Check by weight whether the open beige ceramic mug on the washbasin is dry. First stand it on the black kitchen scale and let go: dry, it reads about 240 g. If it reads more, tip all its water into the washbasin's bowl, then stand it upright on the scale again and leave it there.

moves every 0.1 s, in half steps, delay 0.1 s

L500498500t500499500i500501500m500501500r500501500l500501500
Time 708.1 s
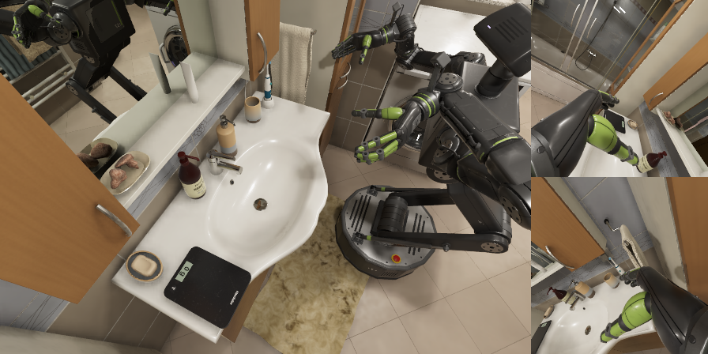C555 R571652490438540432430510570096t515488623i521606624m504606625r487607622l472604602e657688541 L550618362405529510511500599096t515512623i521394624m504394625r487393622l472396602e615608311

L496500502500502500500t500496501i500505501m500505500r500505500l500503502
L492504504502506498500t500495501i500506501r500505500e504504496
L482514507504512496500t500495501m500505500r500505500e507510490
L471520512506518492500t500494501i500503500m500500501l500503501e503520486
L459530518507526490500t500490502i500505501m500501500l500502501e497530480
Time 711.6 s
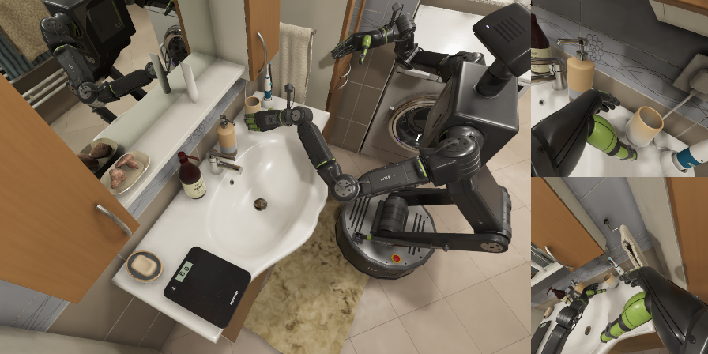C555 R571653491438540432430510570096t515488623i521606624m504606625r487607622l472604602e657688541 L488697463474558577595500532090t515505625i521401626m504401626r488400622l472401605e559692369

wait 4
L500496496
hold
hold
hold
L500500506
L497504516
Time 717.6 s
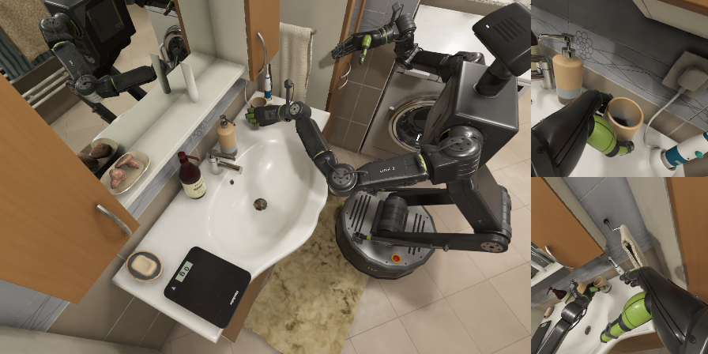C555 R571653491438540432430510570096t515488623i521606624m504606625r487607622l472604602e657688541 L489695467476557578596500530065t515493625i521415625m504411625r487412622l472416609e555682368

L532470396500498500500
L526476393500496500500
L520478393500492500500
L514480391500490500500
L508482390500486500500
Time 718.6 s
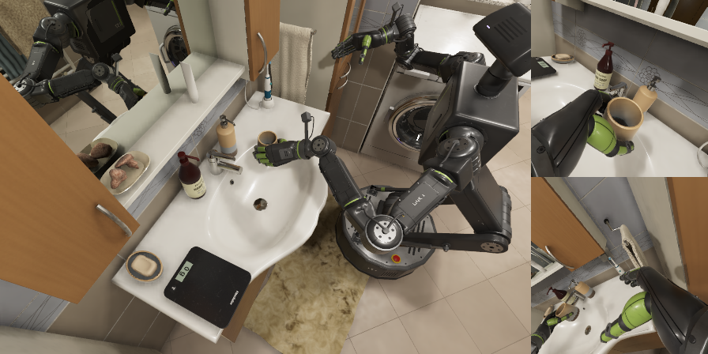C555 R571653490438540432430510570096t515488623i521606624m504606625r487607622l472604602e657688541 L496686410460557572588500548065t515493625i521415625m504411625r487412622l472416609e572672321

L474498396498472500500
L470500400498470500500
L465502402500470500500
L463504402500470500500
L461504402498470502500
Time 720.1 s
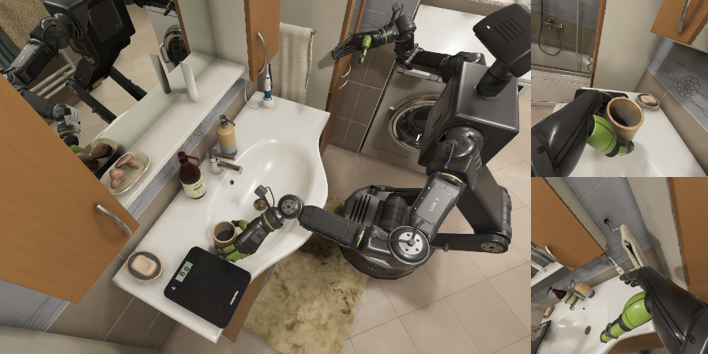C555 R571653490438540432430510570096t515488623i521606624m504606625r487607622l472604602e657688541 L464693328422558526532500595065t515493625i521415625m504411625r487412622l472416609e580667312

L478502401500490500500
L483508413500492500500
L488518429
L493524454498498502500
L499526478
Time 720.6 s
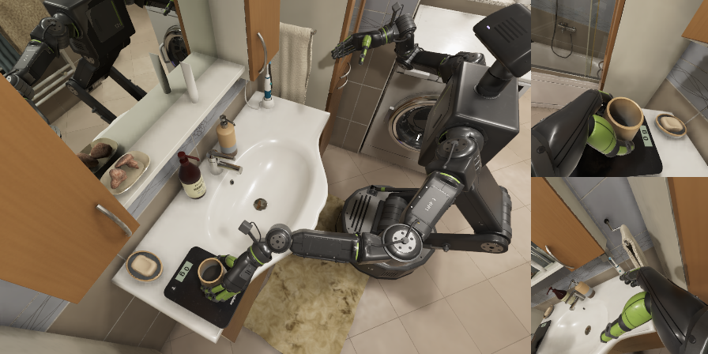C555 R571653490438540432430510570096t515488623i521606624m504606625r487607622l472604602e657688541 L457697303420557519523499597065t515493625i521415625m504411625r487412622l472416609e577668314

L502522496
L504516498t501474497i499516498m501506499r500504500
Lt500491500i500506500m500502500r500501500
L502498502t500501500i500499500m500499500r500499500l500499500
Lt500503500i500497500m500497500r500497500l500496500
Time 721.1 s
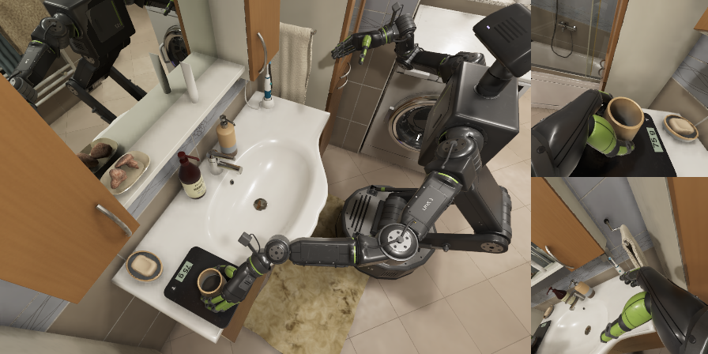C555 R571653490438540432430510570096t515488623i521606624m504606625r487607622l472604602e658688541 L456703300420557518523500597066t515493625i521415625m504411625r487412622l472416609e577671315

Lt500504500i500495500m500495500r500495500l500495500
Lt500517498i500483499m500484500r500484500l500484494
Lt500517498r500488500l500485494
Lt500512498i500490499r500492500l500488494
Li500496499r500496500
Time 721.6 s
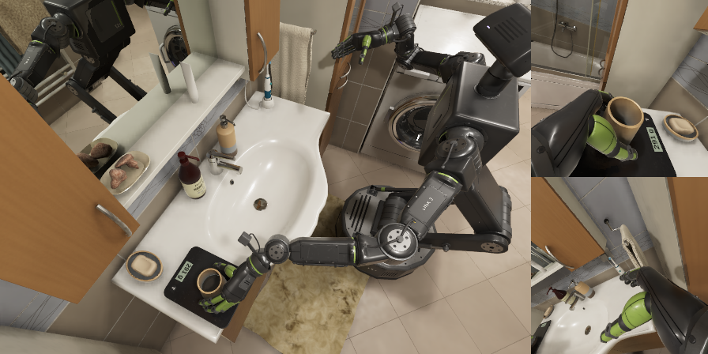C555 R571653490438540432430510570096t515488623i521606624m504606625r487607622l472604602e657688541 L456703300420557518523500597096t515509624i521398625m504396626r487397622l472401605e576671315

hold
hold
hold
hold
hold
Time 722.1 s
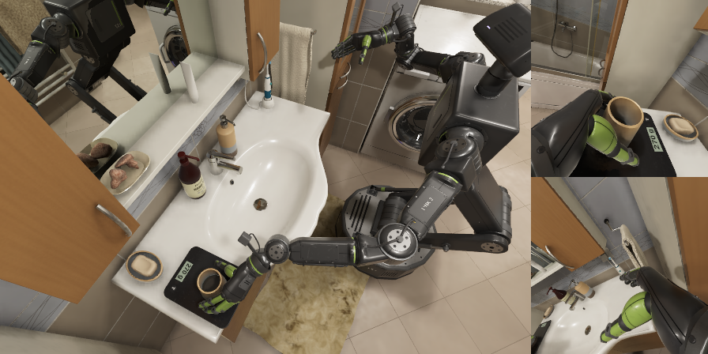C555 R571653490438540432430510570096t515488623i521606624m504606625r487607622l472604602e657688541 L456703300420557518523500597096t515513623i521395624m504393625r487393622l473399604e576671315

hold
hold
hold
hold
hold
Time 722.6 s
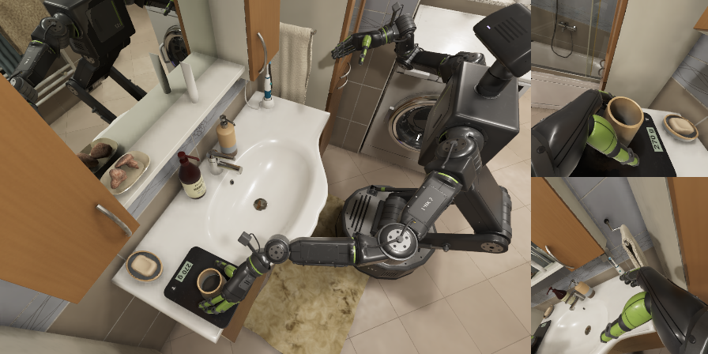C555 R571653490438540432430510570096t515488623i521606624m504606625r487607622l472604602e657688541 L456703300420557518523500597096t515513623i521395624m504393625r487393622l473399604e576671315

hold
L504496502
hold
L504496502
hold
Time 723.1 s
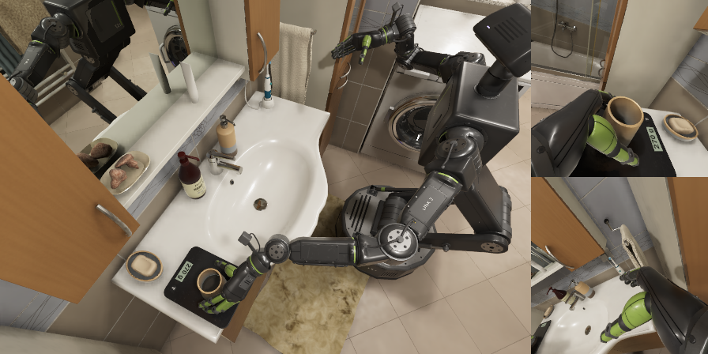C555 R571653490438540432430510570096t515488623i521606624m504606625r487607622l472604602e657688541 L456703300420557518523500597096t515513623i521395624m504393625r487393622l473399604e577671315

hold
hold
hold
hold
L498496502t500494502i500505502m500505500r500505500l499501501
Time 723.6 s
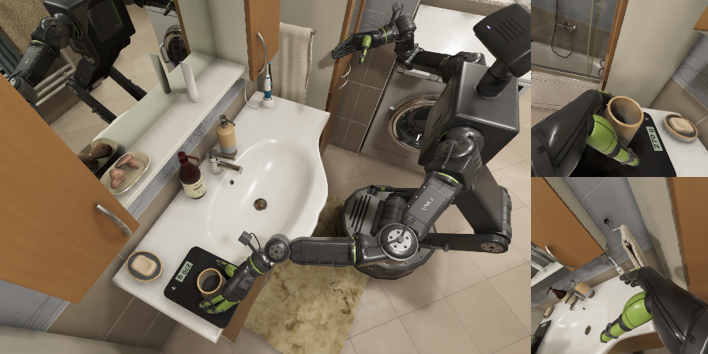C555 R571653490438540432430510570096t515488623i521606624m504606625r487607622l472604602e657688541 L456703300420557518523500597096t515513623i521395624m504393625r487393622l473399604e577671315

L494496504t500489502i500510502l499505503
L496496504i500508501m500505500
Lm500505500r500504500
Lt500497499i500502499m500505500r500504500l500503501
Lt500497500i500504500m500505500r500504500
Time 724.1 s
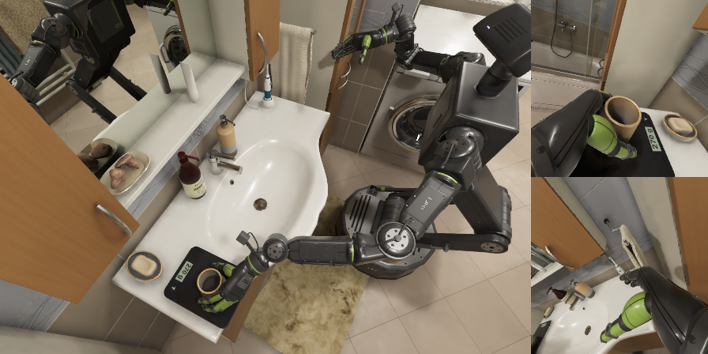C555 R571653490438540432430510570096t515488623i521606624m504606625r487607622l472604602e657688541 L455703301420557518523500597085t515502625i521404626m504400625r487399622l472403606e576671316

Lt500496500i500505500m500505500r500504500
Lt500494500i500505500m500505500r500504500l501511502
Li500505500m500505500r500504500
Lt500496500i500505500m500505500r500504500l500509501
Lt500495500i500505500m500505500r500504500l500506500
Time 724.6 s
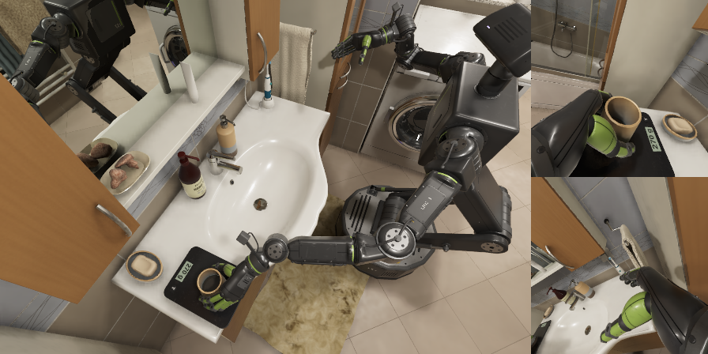C555 R571653490438540432430510570096t515488623i521606624m504606625r487607622l472604602e657688541 L455703301420557518523500597071t515495624i521411625m504408625r487406622l473415609e576671316

Li500505500m500499500r500504500l500506500
Lt500501500i500505500m500498500r500505500l500501500
Lt500493500i500503500m500502500r500508500l500496500
Lt500478499i500508500m500507500
Lt502465495i500514499m500511499r500503500
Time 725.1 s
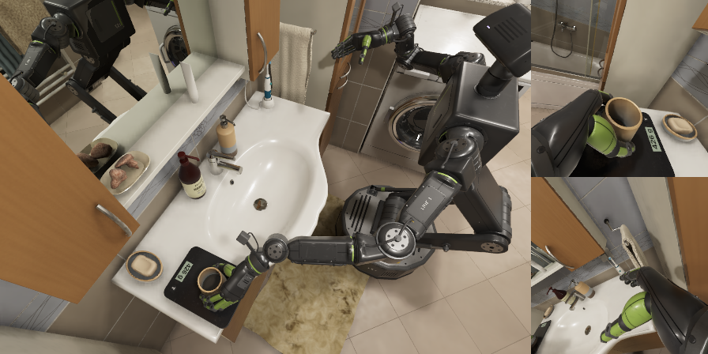C555 R571653490438540432430510570096t515488623i521606624m504606625r487607622l472604602e657688541 L455703301420557518523501597068t515495624i521416625m504409625r487412622l472418609e576671316

Lt502463493i500516498r501504500l500500501
Lt501463493i500518498m500510499l500503501
L502490500i499519498l500502500
L502482500
L502468500
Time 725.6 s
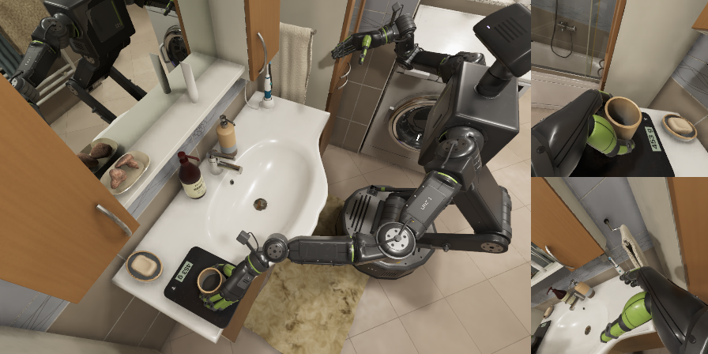C555 R571653490438540432430510570096t515488623i521606624m504606625r487607622l472604602e657688541 L455703301420557518523500597063t516491625i521416625m504412625r487411622l472417610e576671316

L504460500l500502500
L504462500
L504474502500500500500
L502486502
Ll500499500
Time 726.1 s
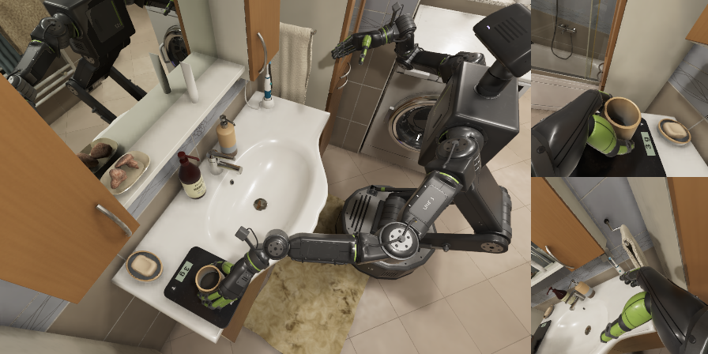C555 R571653490438540432430510570096t515488623i521606624m504606625r487607622l472604602e658688541 L455696301420557518523500597063t516491625i520416625m504412625r487411622l472418609e576669315

hold
hold
L510492509498500498500t500464493i500519498l500501500
L515490519496502494500
L522486529493506486500
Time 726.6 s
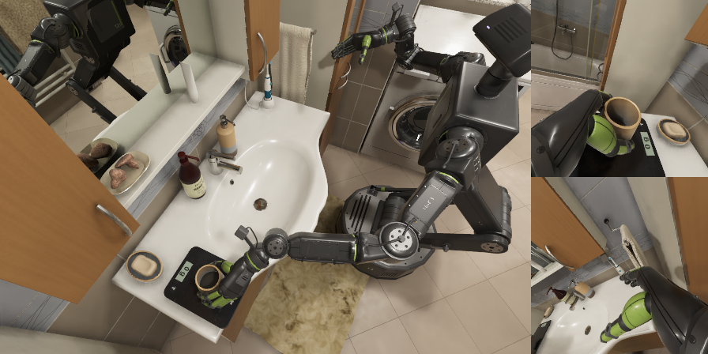C555 R571653490438540432430510570096t515488623i521606624m504606625r487607622l472604602e658688541 L456695301420558518523501597063t515491625i520416625m504412625r487411622l472418609e576669315

L526484540487510479500
L531484554483512475500
L537484562481512473500
L542486570480514471500
L546490577478516471500
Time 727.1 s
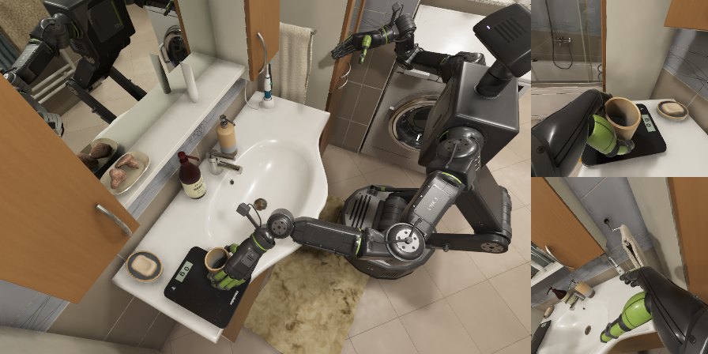C555 R571653490438540432430510570096t515488623i521606624m504606625r487607622l472604602e658688541 L463693313435574516532507595063t515491625i521416625m504412625r487411622l472418609e578666313

L548492581478516471500
L549494583478514471500
L547496583477514473500
L546498581475516475500
L544498579475516475500
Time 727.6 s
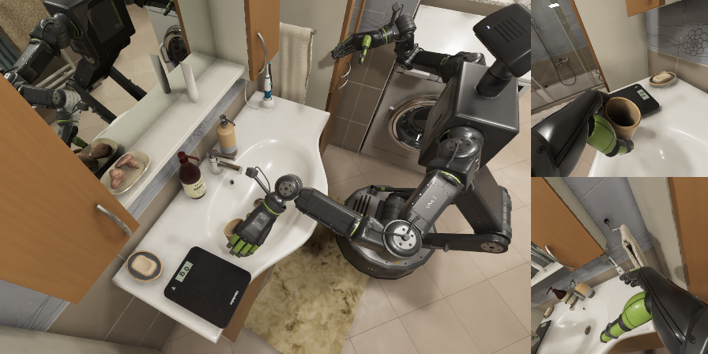C555 R571653490438540432430510570096t515488623i521606624m504606625r487607622l472604602e657688541 L476693334459591506547516587063t515491625i521416625m504412625r487411622l472418609e575665316

L542500574473514474500
L536502566473514474500
L531504556473516476500
L524504543471516476500
L518504533471514476500e474492535
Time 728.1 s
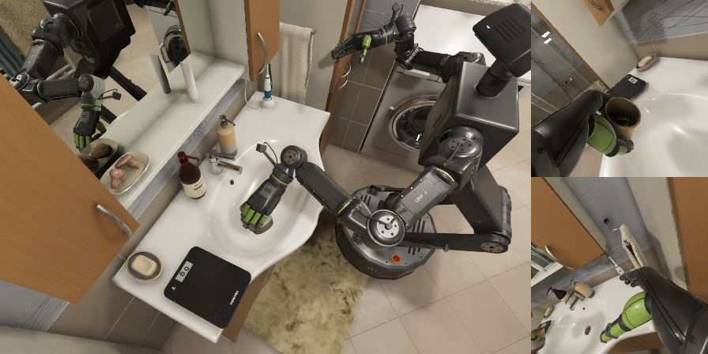C555 R571653490438540432430510570096t515488623i521606624m504606625r487607622l472604602e657688541 L487695351480597487564523574063t515491625i521416625m504412625r487411622l472418609e568667324

L509504521471514478500e476474529
L503502512469514480500e481474525
L502502506469514480500e483472523
L500502506469514480500e483470525
L500500504467512482500e485474525
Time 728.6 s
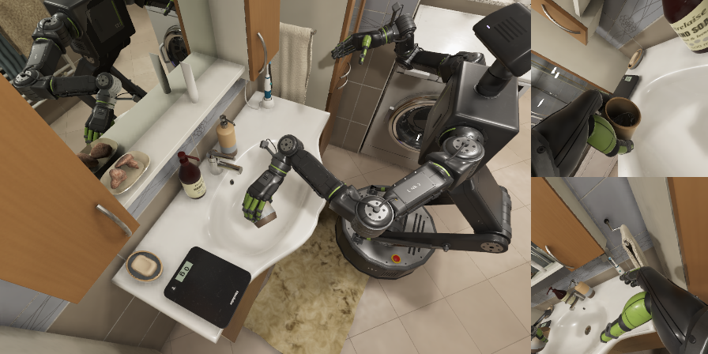C555 R571653490438540432430510570096t515488623i521606624m504606625r487607622l472604602e657688541 L490697355496592461578527557063t515491625i521416625m504412625r487411622l472418609e563662331

L502500508467512484500e482472529
Re502502500 L502500506467512484500e484472531
L502498506467512484500e486474531
L502498506467510486500e484474537
L502498506465510486500e486474537
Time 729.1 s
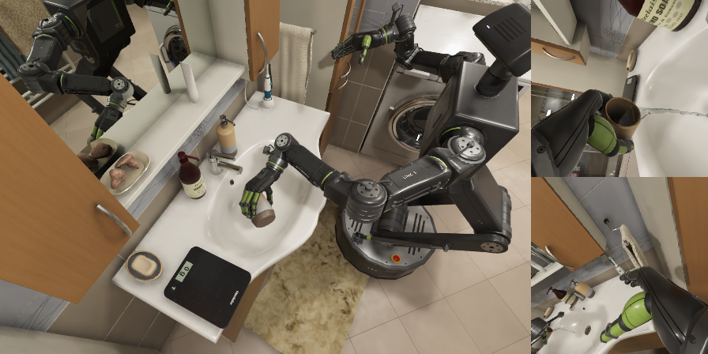C555 R571653490438540432430510570096t515488623i521606624m504606625r487607622l472604602e657688541 L490698355504576435588528538063t515491625i521416625m504412625r487411622l472418609e558655339

L502500506467510486500e486478539
L502500504469508488500e488482537
L502498504474506491500
L504498502484504495500
L504498502492502498500
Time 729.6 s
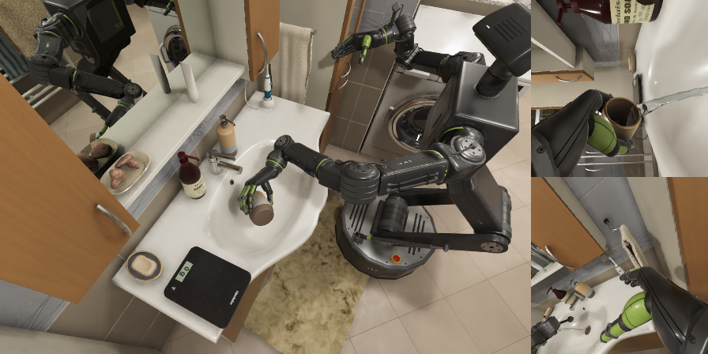C555 R571653490438540432430510570096t515488623i521606624m504606625r487607622l472604602e657688541 L489698355506553415594526523063t515491625i521416625m504412625r487411622l472418609e555649348

L502498500
hold
hold
hold
hold
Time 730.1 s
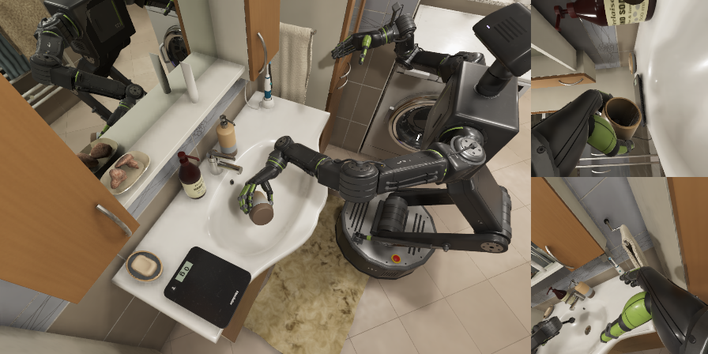C555 R571653490438540432430510570096t515488623i521606624m504606625r487607622l472604602e657688541 L489698355506550414594526521063t515491625i521416625m504412625r487411622l472418609e555650349

hold
hold
hold
L502496498504498502500
L502496498512498505500
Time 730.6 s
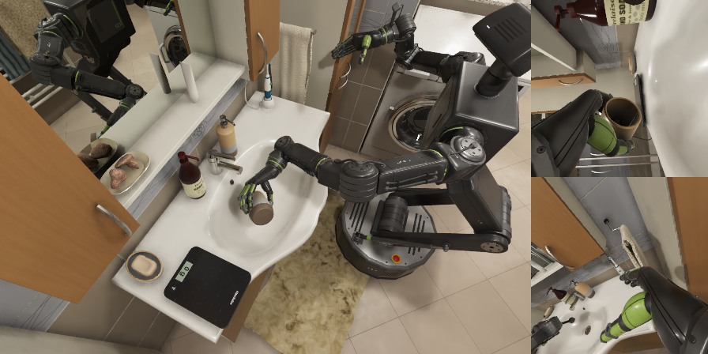C555 R571653490438540432430510570096t515488623i521606624m504606625r487607622l472604602e657688541 L489698355506550414594526521063t515491625i521416625m504412625r487411622l472418609e555650349

L502494498522496507500
L504492496528494510500
L504492496531492512500
L502492496533490514500
L502492496533488516500
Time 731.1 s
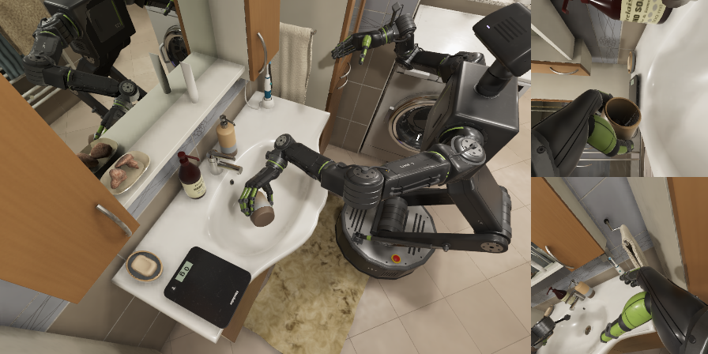C555 R571653490438540432430510570096t515488623i521606624m504606625r487607622l472604602e657688541 L490698355505567426591528531063t515491625i521416625m504412625r487411622l472418609e557649343

L502492496533490516500
L502492496531490516500
L504492496531488516500
L504492496531488518500
L504490496531488518500
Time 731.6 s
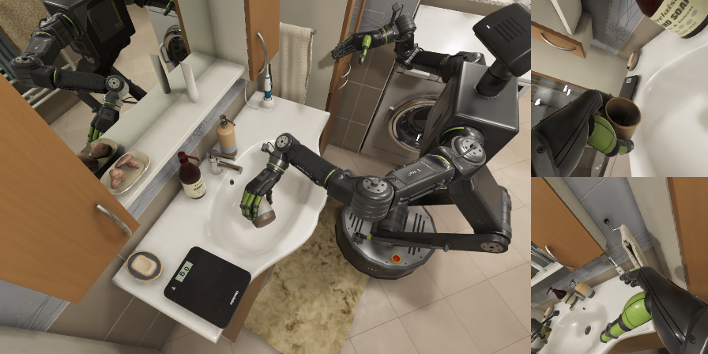C555 R571653490438540432430510570096t515488623i521606624m504606625r487607622l472604602e657688541 L490698355501586450582528549063t515491625i521416625m504412625r487411622l472418609e560649335

L504488496529488518500
L504488494529488520500
L501488490529486520500
L497488484529486520500
L489486473527486522500
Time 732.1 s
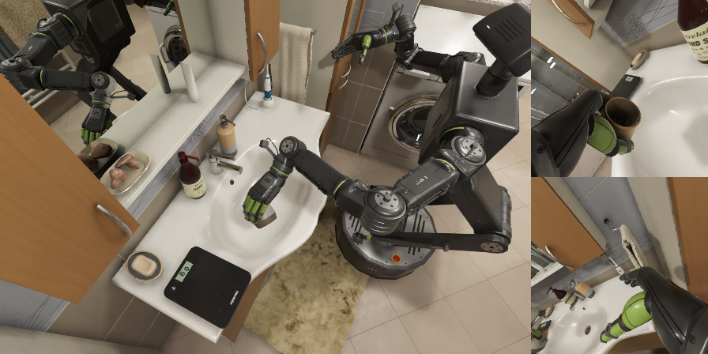C555 R571653490438540432430510570096t515488623i521606624m504606625r487607622l472604602e657688541 L489696354489596475571525566063t515491625i521416625m504412625r487411622l472418609e565650327

L484488461527486522500
L477488449527488522500
L471490440525488523500
L466490434525486523500
L462492430525486523500
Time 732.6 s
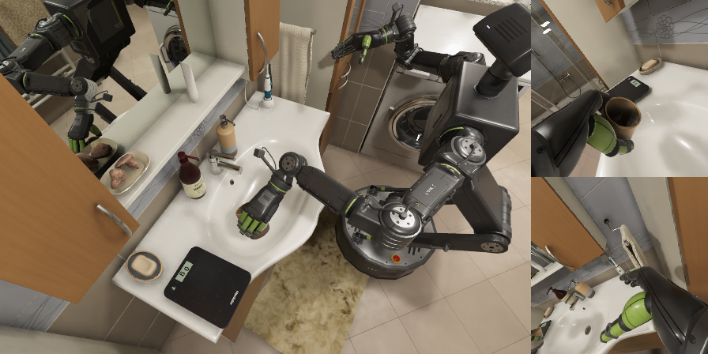C555 R571653490438540432430510570096t515488623i521606624m504606625r487607622l472604602e657688541 L483694344470595497556520580063t515491625i521416625m504412625r487411622l472418609e572652318

L460492426523486525500
L460494424523486527500
L460498424523486527500
L460498424521486527500
L460500428521486527500
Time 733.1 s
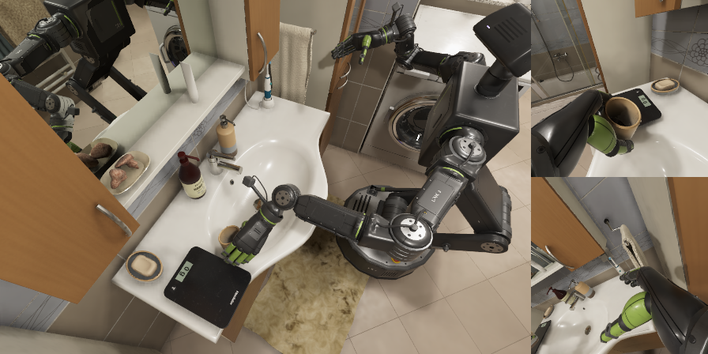C555 R571653490438540432430510570096t515488623i521606624m504606625r487607622l472604602e657688541 L470693324448585513541512590063t515491625i521416625m504412625r487411622l472418609e577655313

L462500432520486529500
L467502440518486529500
L471506448516488529500e492506506
L476514459513490525500m501511499r500505500e487508511
L482518467511492519500e483512513
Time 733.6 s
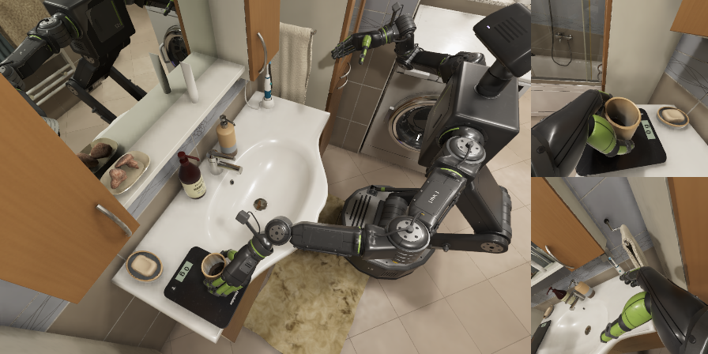C555 R571653490438540432430510570096t515488623i521606624m504606625r487607622l472604602e657688541 L459694306427565518527503596063t515491625i521416625m504412625r487411622l472418609e577657313

L489526479505494510500e487512513
L495530490502498504500e487510513
L500524496
L504516500
L504506500
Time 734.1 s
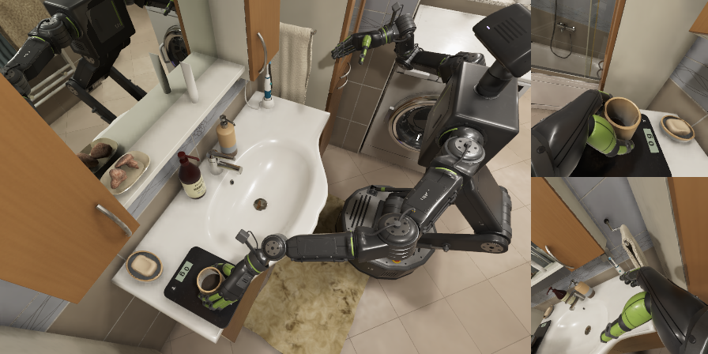C555 R571653490438540432430510570096t515488623i521606624m504606625r487607622l472604602e657688541 L455702300420557519523500597063t515491625i521416625m504412626r487411622l472418609e574660316

hold
hold
L504496502
hold
hold
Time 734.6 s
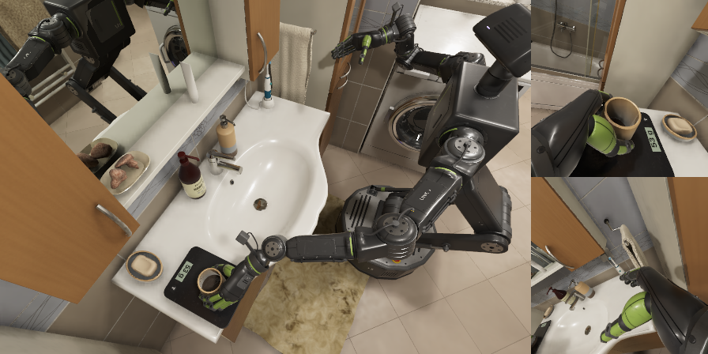C555 R571653490438540432430510570096t515488623i521606624m504606625r487607622l472604602e657688541 L455703300420558518523500597063t515491625i521416625m504412626r487411622l472418609e574660317

L502496500t500468494i500517498m500510498
Lt500485499i500508500m500505500r500502500
Lt500501500i500499500m500499500r500499500l500499500
Lt500502500i500497500m500497500r500497500l500498500
Lt500504500i500495500m500495500r500495500l500495500
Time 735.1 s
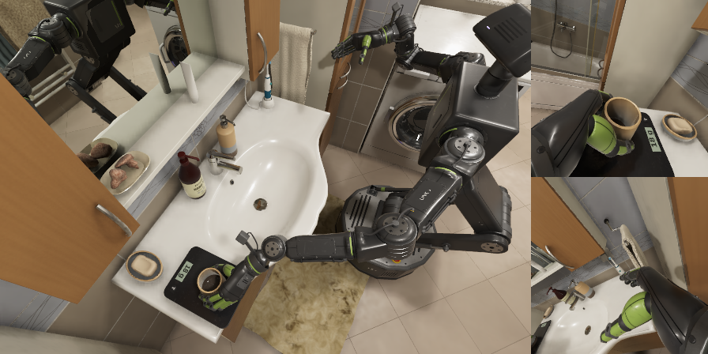C555 R571653490438540432430510570096t515488623i521606624m504606625r487607622l472604602e657688541 L455703300420558518523500597065t515493625i521415625m504411626r487411622l472418609e573660317

Lt500513499i500487500m500488500r500488500l500487498
Lt500515499i500489500m500488500r500490500l500486496
Lt500510500i500491500m500494500r501495500
Lt500503500l500495498
Ll500497499
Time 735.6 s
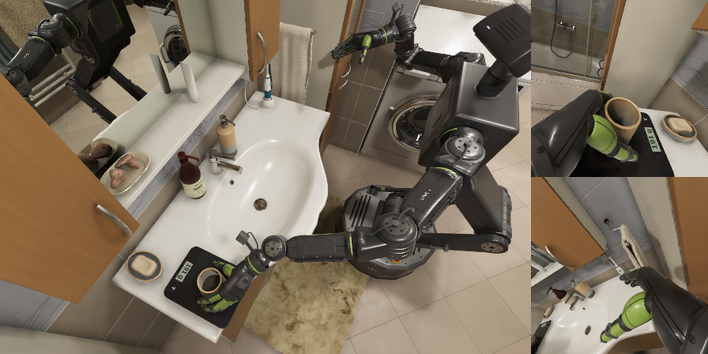C555 R571653490438540432430510570096t515488623i521606624m504606625r487607622l472604602e657688541 L455703300420558518523500597094t515508624i521401626m504398626r487399622l472402606e573660317

Lt500502499i500498499m500497499r500496500l500496498
L508492500t500505499i500495499m500495500r500494500l500496497
L516486499
L530474494m500498500
L545462490
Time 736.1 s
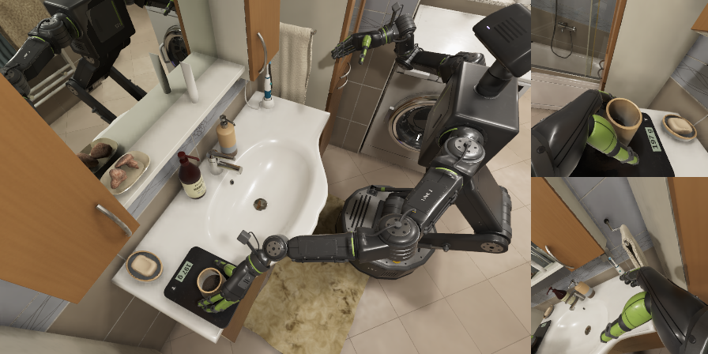C555 R571653490438540432430510570096t515488623i521606624m504606625r487607622l472604602e657688541 L457702300420558518523500597096t515512623i521395624m504394626r488393622l473398604e575660315

L561448485
L571438484
L575432482
L575430484502500500500
L567434486
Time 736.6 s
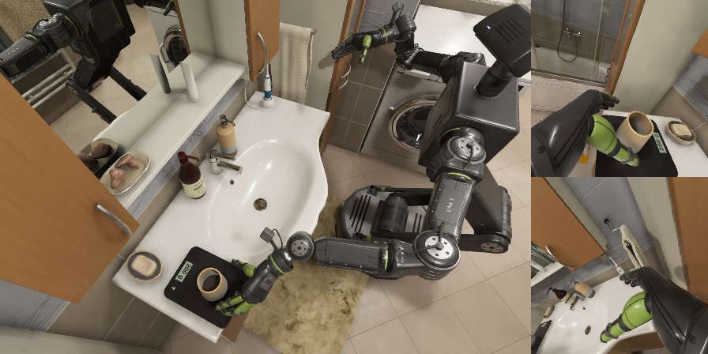C555 R571653490438540432430510570096t515488623i521606624m504606625r487607622l472604602e657688541 L473689296420558518523501597096t515513623i521394624m504394625r488393622l473399604e592657303

L557442487500500500500
L538458492
L524474495
L512486499
hold
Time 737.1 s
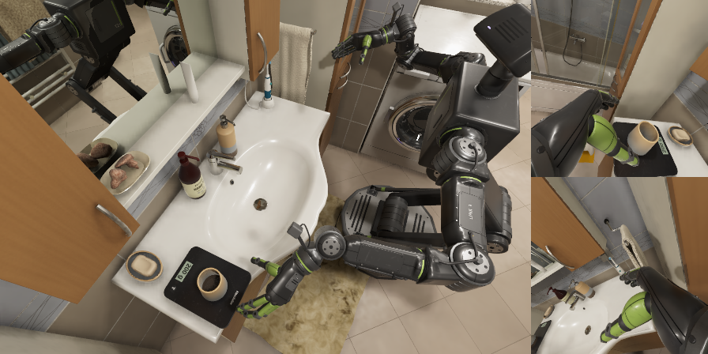C555 R571653490438540432430510570096t515488623i521606624m504606625r487607622l472604602e657688541 L486676293420558518522500597096t515513623i521394624m504394625r488393622l473399604e604657297

L502496502
hold
hold
hold
hold
